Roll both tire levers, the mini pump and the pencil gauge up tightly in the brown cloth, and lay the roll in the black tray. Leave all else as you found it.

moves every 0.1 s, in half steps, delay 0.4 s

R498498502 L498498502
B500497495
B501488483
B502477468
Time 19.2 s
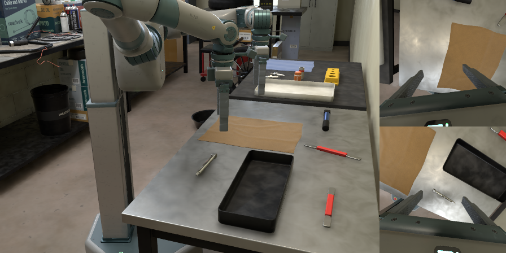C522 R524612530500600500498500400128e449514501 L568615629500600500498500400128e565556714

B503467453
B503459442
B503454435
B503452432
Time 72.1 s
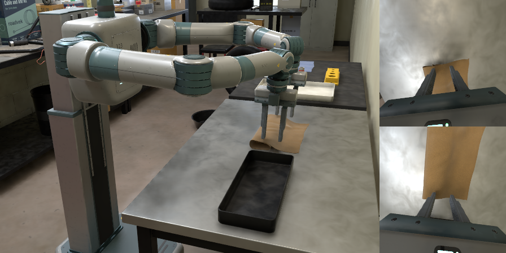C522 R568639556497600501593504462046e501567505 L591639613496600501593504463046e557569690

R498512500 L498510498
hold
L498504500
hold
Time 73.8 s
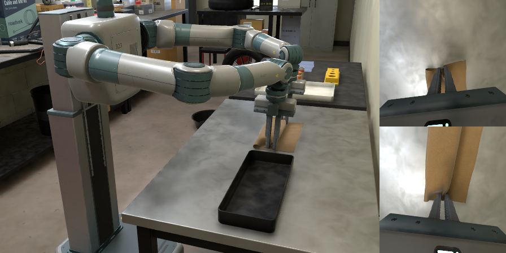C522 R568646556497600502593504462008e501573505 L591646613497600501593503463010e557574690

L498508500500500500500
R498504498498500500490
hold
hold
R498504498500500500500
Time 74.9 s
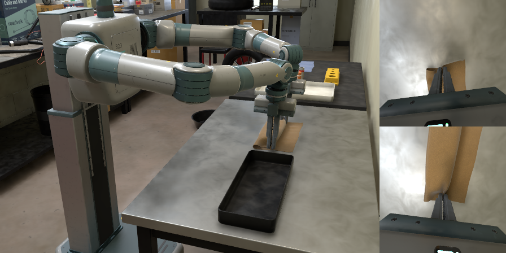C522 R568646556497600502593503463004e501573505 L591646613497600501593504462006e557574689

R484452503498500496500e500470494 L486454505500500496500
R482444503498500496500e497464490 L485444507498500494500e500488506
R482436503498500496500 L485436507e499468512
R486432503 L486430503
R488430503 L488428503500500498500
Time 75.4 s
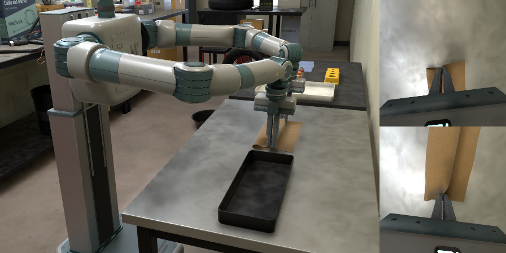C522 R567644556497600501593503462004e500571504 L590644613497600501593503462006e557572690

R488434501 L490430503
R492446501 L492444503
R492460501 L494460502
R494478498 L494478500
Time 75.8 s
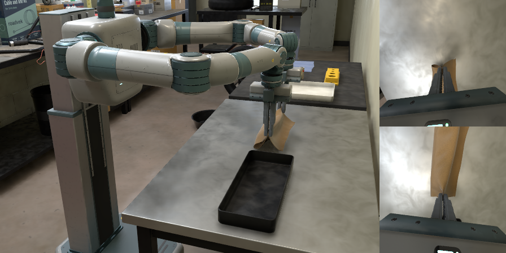C522 R565633557500600500593500462004e499564502 L588633615500600500593500462006e556567694

hold
R498496498
hold
hold
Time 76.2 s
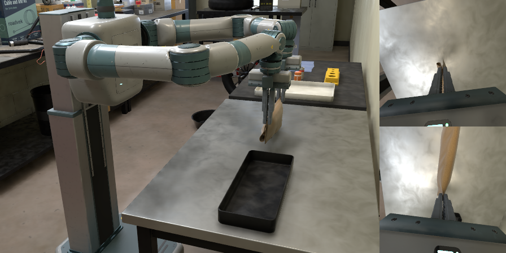C522 R564623558500600500593500463004e499559502 L587623615500600500593500462006e556562695

R496496498
L498496500
hold
hold
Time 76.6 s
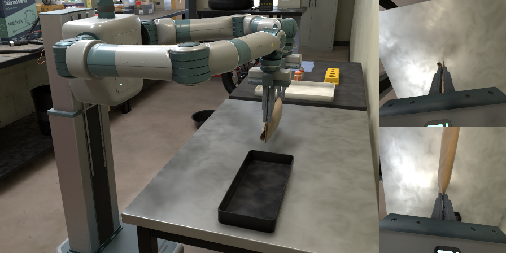C522 R564622558500600500593500463004e499558502 L587622615500600500593500462006e556562694

hold
hold
hold
hold
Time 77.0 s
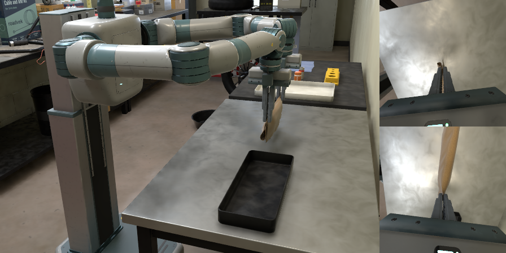C522 R564622558500600500593500463004e499558502 L587622615500600500593500462006e556562694

hold
hold
hold
hold
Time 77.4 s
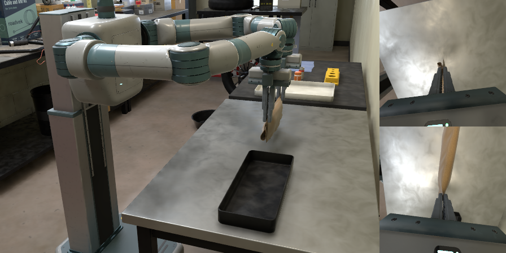C522 R564622558500600500593500463004e499558502 L587622615500600500593500462006e556562694

R491496487 L491494489
R484492473 L482492475
R470488450500500498500 L468488452
R458484429e461490443 L458484431500498498500
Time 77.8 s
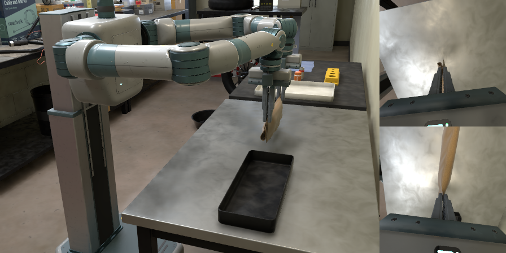C522 R564622558500600500593500463004e499558502 L587622615500600500593500462006e556562694

R451482416500500498500 L449480418
R447480410 L447478412500498498500
R447480410498498500500 L447478410
R447480408498498500500 L445480410500500498500
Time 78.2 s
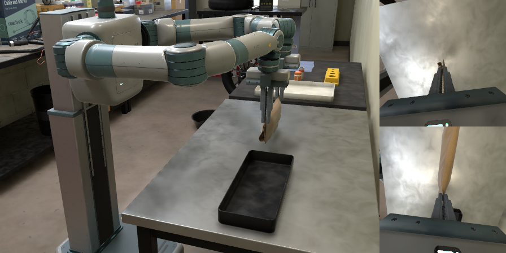C522 R561621552501600500593499463004e496558498 L584621610500600500593500462006e557561692

R444482406e433494433 L445482408e503482413
R442486402498500498500e427494434 L442484404498500498500e501484410
R440490398e423498436 L440488398498498498500
R438494395e415502436 L436494395498498496500
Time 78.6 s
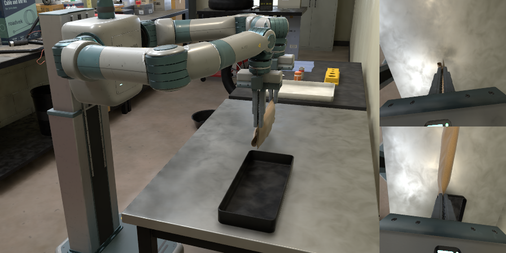C522 R552619536502600500593498463004e486557484 L575618594501600500593499463006e559560679

R437496391500498500500 L435496393
R437496391498498498500 L435498393
R437496391 L435496393498498498500
R437496393498500498500 L435496393
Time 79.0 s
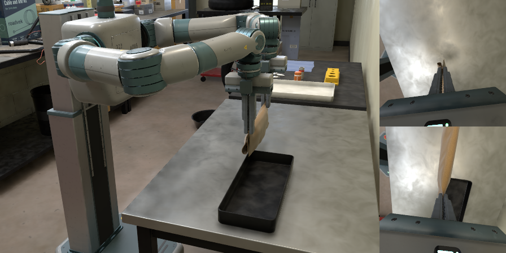C522 R542617518503600499593496463004e472556471 L564616576502600499593498464006e559557663

R437498393498500498500 L435496393498498496500
R437498393e407502465 L435498393
R437496391498498498500 L435498393498500496500
R442496394 L442498394
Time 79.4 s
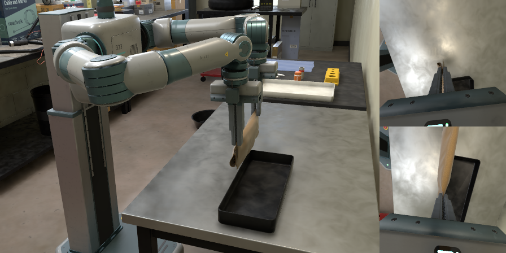C522 R530617498505600499593495464004e454557461 L553616556504600499593496464006e556556644

R460502403 L460502405498498496500
R485510417496500498500 L485510417
R521520436 L521522438
R549530456 L551532456
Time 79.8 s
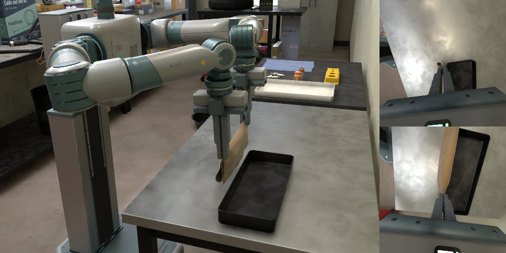C522 R519617478506600499594494465004e436558454 L541616536505600498593495465006e550555624

R564540469498500500500 L564542471
R562546477 L565546479
R553546482 L557548484
R545544484e543514515 L549546486
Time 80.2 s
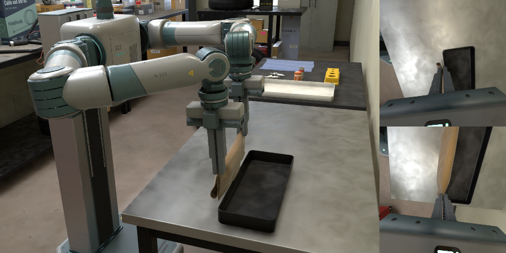C522 R518620463507600498594493465004e429560452 L539619521506600498594494465006e541556608

R537540487 L539542489
R533534489 L533536491
R527530492 L530530494
R522524494 L524524496
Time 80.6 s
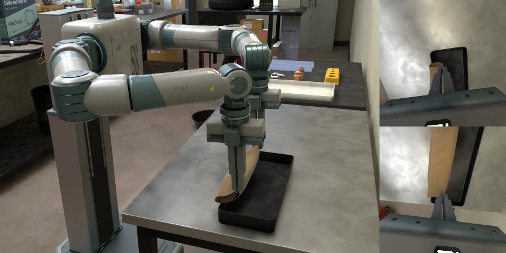C522 R529629458506600498594494465004e439564454 L550628516506600498594494466006e538561603

R514516497 L516516499
R508508499 L508510499
R504504502 L504504502
hold
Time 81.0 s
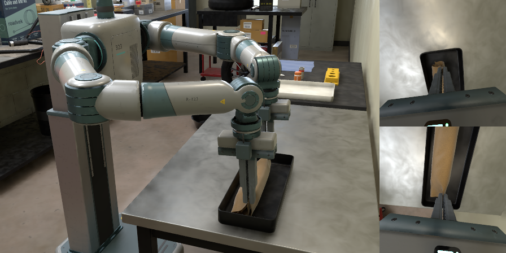C522 R535635456506600498594493465004e445566456 L557635514506600498594494465006e535565600

hold
hold
hold
hold
